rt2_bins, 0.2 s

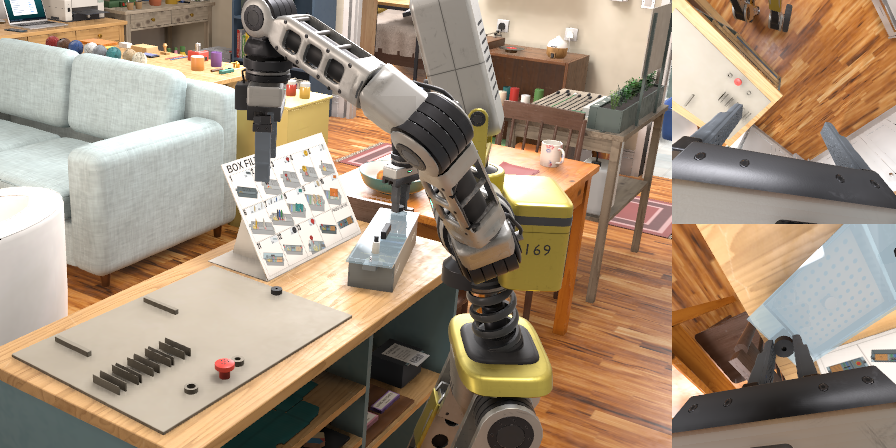R 98 -768 95, 1 0 -100, 68 74 0, 25. L 392 242 511, 0 0 -100, 0 100 0, 110. Base. Camera 303 1457 878, -1 -94 -35, -100 0 5

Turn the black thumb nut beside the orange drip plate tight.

0 128 128 128 128 129 123 255 128 128 128 128 128 128 0 128 128 128
